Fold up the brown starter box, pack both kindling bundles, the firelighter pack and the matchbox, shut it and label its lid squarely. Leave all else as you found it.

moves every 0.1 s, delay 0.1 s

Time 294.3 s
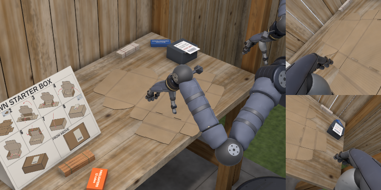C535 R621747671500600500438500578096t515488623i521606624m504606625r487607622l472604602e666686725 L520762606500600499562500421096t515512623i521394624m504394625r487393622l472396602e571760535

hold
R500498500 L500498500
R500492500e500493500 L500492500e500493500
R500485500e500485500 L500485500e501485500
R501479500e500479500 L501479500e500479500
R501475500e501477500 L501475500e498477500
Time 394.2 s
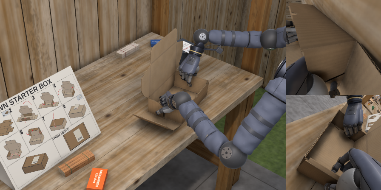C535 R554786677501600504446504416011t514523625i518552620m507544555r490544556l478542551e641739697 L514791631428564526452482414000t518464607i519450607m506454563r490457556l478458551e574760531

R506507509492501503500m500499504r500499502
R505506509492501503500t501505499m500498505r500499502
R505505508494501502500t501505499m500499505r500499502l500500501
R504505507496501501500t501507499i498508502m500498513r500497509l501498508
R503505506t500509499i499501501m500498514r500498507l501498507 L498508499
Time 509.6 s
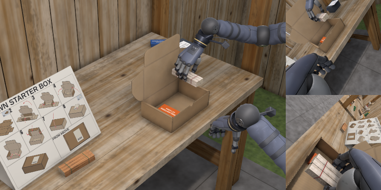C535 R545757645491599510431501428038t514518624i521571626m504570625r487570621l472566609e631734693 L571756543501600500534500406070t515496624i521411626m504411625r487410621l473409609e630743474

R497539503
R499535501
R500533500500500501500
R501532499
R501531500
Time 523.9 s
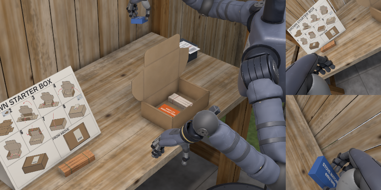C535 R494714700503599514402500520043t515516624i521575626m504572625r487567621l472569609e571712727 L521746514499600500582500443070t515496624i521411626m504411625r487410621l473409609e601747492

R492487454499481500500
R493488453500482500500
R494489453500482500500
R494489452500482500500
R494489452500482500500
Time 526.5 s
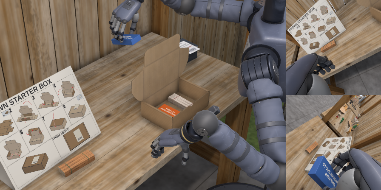C535 R482695620489599509436500423043t515516624i521575626m504572625r487567621l472569609e541692687 L521746514499600500582500443070t515496624i521411626m504411625r487410621l473409609e601747492

B500500493
B500500480
B500500465
R500500503 L500499502 B500500452
L499499503 B500500442
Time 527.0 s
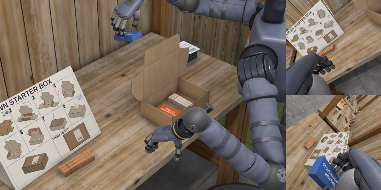C535 R484695630490599510431500428043t515516624i521575626m504572625r487567621l472569609e545692691 L515746521499600500578501437070t515496624i521411626m504411625r487410621l473409609e595747493

B500500434
R501499501 B500500429
B500500427
R501499500500501500500 B500500428
B500500432
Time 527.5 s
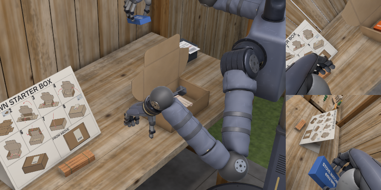C535 R495695666493599512414500449043t515516624i521575626m504572625r487567621l472569609e570692708 L497746553500600500559500419070t515496624i521411626m504411625r487410621l473409609e567746503

B500500438
B500500447
R500500499 B500500458
B500500472
R499500498 L500500498 B500500486
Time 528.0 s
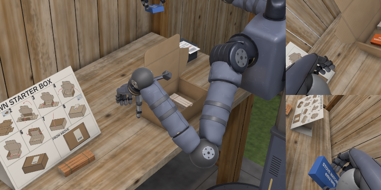C535 R511695691495599513405500468043t515516624i521575626m504572625r487567621l472569609e594692717 L489746579500600500541500409070t515496624i521411626m504411625r487410621l473409609e547746518

R499500498500499500500 B495500496
R499499498 L500501498 B484500500
B471500500
B458500500
B448500499
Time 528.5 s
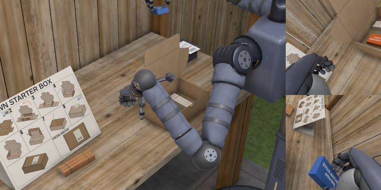C535 R516695686496599513405500468043t515516624i521575626m504572625r487567621l472569609e601692713 L494746575500600500540500408070t515496624i521411626m504411625r487410621l473409609e549747515

B442500499
B441500498
B444500498
B451500499
B462500499
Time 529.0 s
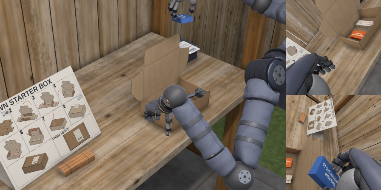C535 R539694663495599513405500469043t515516624i521575626m504572625r487567621l472569609e622692691 L516746552500600501539501408070t515496624i521411626m504411625r487410621l473409609e570747493

L499500502 B475500499
B489500500
hold
hold
hold
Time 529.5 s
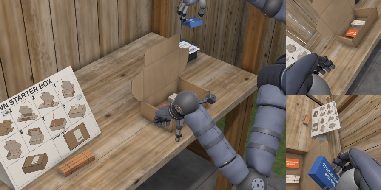C535 R545695657495599513405500469043t515516624i521575626m504572625r487567621l472569609e631692682 L522746546500600500539501408070t515496624i521411626m504411625r487410621l473409609e578747485

hold
hold
Rt500513498m501498499r500499500
hold
hold
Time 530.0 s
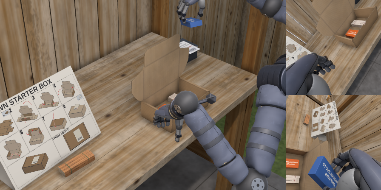C535 R545694657495599513405500469043t515516624i521575626m505572625r487566621l472569609e630692682 L522746546500600500539501408070t515496624i521411626m504411625r487410621l473409609e578747485

hold
R508515488502494503500 L481506502499498501500t500498500i500502500m500502500r500502500l500501500
R515531477505489505500 L460513505499495502500t500495500m500501500
R516538475506487506500 L452516507499494502500t500498500m500501500
R514538477505487506500t502514499i498488498 L451516507498495503500t500495500i500502500m500502500
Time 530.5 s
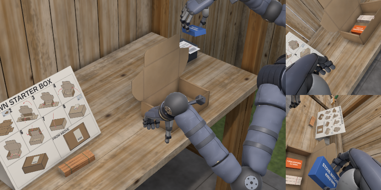C535 R549703650488598517409497459043t514515624i521575626m505572625r487566621l472569609e633698684 L511749547498600499544500410066t515493624i521413626m504412625r487412621l473410609e574745485

R511540481505487505500 L452516506498495503500t500501500i500500499m500501500
R507543485505488505500 L453516506498494503500i500499500
R500545493504490505500 L452516506498494503500i500499500
R494546501503491504500 L452516507499494504500
R491546505503492503500 L452516507499495504500
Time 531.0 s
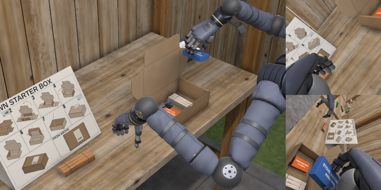C535 R552726643474594522421493439043t515515625i520575626m505572625r487566621l472569609e641716686 L485758551495600495552499415066t515493624i521412625m504413625r487412621l473410609e560739489

R490545506503493503500 L452516507498495503500
R490545506503493504500 L452515506498494503500
R491545506503492504500 L452515506499494504500
R491544506503493503500 L452515507499495504500
R492544505502494503500 L452515508499495503500
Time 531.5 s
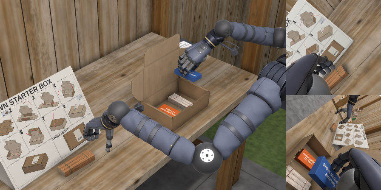C535 R546751646465591523431492428043t515515625i520575626m505572625r487566621l472569609e647730684 L459767554490599491561499421066t515493624i521413625m504413625r487412621l473410609e545733499

R494541503501495503500 L451516508499494503500
R496539503501497502500 L455515507498494504500
R498535502 L473508505
R500533500 L491502502
R502528499
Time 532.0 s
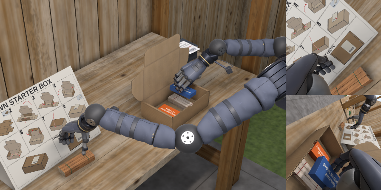C535 R543773648461589523436491424043t515515625i520575626m505572625r487566621l472569609e650739680 L438774557488599488567499426066t515493624i521413625m504413625r487412621l473410609e534731518

R501524499
R500518499
R500512500t501514498i500488498m500499501
hold
hold
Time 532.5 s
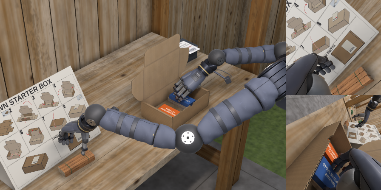C535 R543783647461589523436491424043t515516625i520575626m505572625r487566621l472569609e652744677 L438774556487598488567500426066t515493624i521413625m504413625r487412621l473410609e534732519

hold
hold
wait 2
L501499501
hold
hold
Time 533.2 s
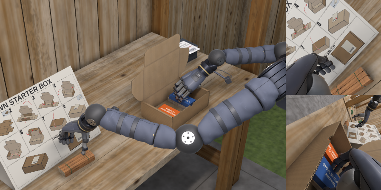C535 R543783647461589523436491424043t514516625i520575626m505572626r487566621l472569609e652744677 L438773557487598488567500426066t515493624i521413625m504413625r487412621l473410609e534732519

hold
Rt501507499i500494499 L500512499t500495500i500505500m500505500r500505500l500507501
Rt500499500i500499500m500499500 L500525498500499500500
Rt500498500i500502500m500502500r500502500l500502500 L500530497i500505500m500505500r500505500
R500497500t500498500i500503500m500503500r500503500l500503500 L499527497500499500500t500496500i500505500m500505500r500505500l500504500
R500492501t500497500i500504500m500505500r500505500l500505500 L500522499500499500500t500496500i500505500m500505500r500505500
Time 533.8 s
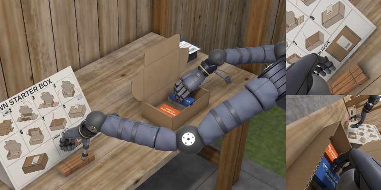C535 R543783647461589523436491424046t514514625i520576626m505572625r487566621l472569609e652744677 L438782556487598488568500427057t515489624i521417625m504418625r488417621l473417610e535734520

R500485501t500494500i500507500m500510500r500511500l500512500 L500517500t500496500i500505500m500505500r500505500l500503500
R500474500t500490500i500511500m500514500r500516501l500517500 L501514499t500496500i500505500m500505500r500505500l500503500
R500465499t501493500m499511500r500514501l501514500 L501512500t500496500i500505500m500505500r500505500l500503500
R500461499i501505499r500512500e493481511 L500507499t500496500i500505500m500505500r500505500l500503500
R500463500t501500499i501501499l500503499e493481510 L500502500t500496500i500505500m500505500r500505500l500503500
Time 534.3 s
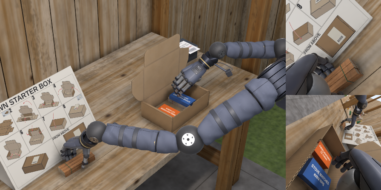C535 R543772648461589523436491424068t514505625i520588626m505587626r487582622l472588610e651740679 L438792555487599488568500427044t515484624i521425625m504425625r488424621l473422610e535737523

R501477500t500501500 Lt500496500i500505500m500505500r500505500l500503500
Lt500499500i500501500m500501500r500506500l500506500
R500500500 Lt500493499i500502499m500501499r500502500l500507500
Lt500487498i500504499m500501499
Lt500485497i500506499m500503499r500501500
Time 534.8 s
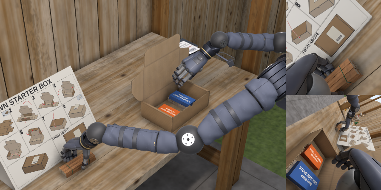C535 R543762648461589523436491424069t515505625i521589625m504588626r487589622l473589609e649735682 L438792555487598488568500427040t516483625i521428625m504429626r487430622l473429610e535737523

hold
R502500500 L500498500t500486498i500508499m500505499l500501500
R509497501495505498500 L500491500r500503499
R517493502490511497500 L500482500
R522491503489513497500 L500469500
